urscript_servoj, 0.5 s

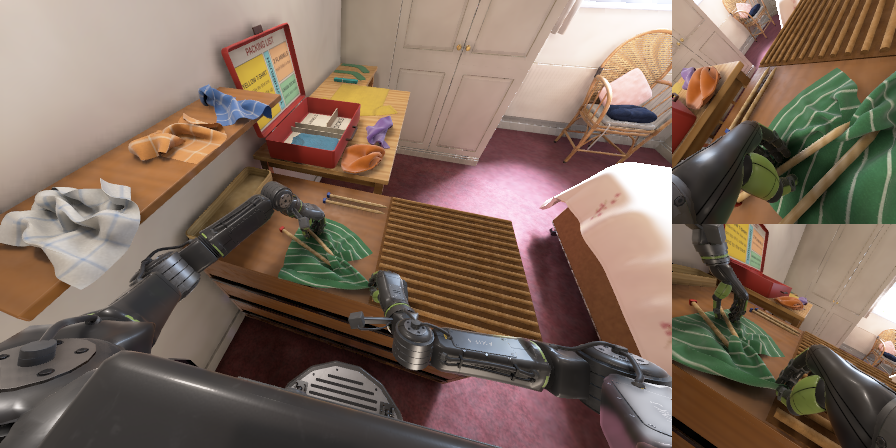R joints 41 36 -95 124 -19 -76 103, 373 -28 727, 29 28 -91, 95 2 31, 0, tips 15 45 122, 21 56 125, 4 56 124, -13 52 122, -28 54 109. L joints 39 33 -43 81 55 -64 -13, 539 190 707, -10 6 -99, -76 64 12, 26, tips 15 -26 125, 21 -67 125, 4 -67 125, -13 -67 122, -28 -70 109. Torso joints 351. Base. Head 12 50. Camera 97 16 1315, 63 13 -77, 21 -98 0
servoj([0.7126, 0.6303, -1.6520, 2.1684, -0.3303, -1.3242, 1.8049]) # right
rq_move(255) # right
set_thumb([0.015, 0.045, 0.122]) # right
set_index([0.021, 0.056, 0.125]) # right
set_middle([0.004, 0.056, 0.124]) # right
set_ring([-0.013, 0.052, 0.122]) # right
set_little([-0.028, 0.054, 0.109]) # right
servoj([0.6803, 0.5841, -0.7460, 1.4150, 0.9676, -1.1230, -0.2244]) # left
rq_move(187) # left
set_thumb([0.015, -0.026, 0.125]) # left
set_index([0.021, -0.067, 0.125]) # left
set_middle([0.004, -0.067, 0.125]) # left
set_ring([-0.013, -0.067, 0.122]) # left
set_little([-0.028, -0.070, 0.109]) # left
set_torso([0.351])
set_base([0.000, 0.000, 0.0000])
set_head([0.2083, 0.8722])

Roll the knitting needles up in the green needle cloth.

set_thumb([0.017, 0.055, 0.118]) # right
set_index([0.020, 0.048, 0.122]) # right
set_middle([0.004, 0.054, 0.123]) # right
rq_move(239) # left
set_thumb([0.015, -0.037, 0.125]) # left
set_index([0.021, -0.057, 0.125]) # left
set_middle([0.004, -0.057, 0.125]) # left
set_ring([-0.013, -0.057, 0.122]) # left
set_little([-0.028, -0.058, 0.109]) # left
set_base([0.000, 0.000, -0.0002])
set_head([0.2061, 0.8725])
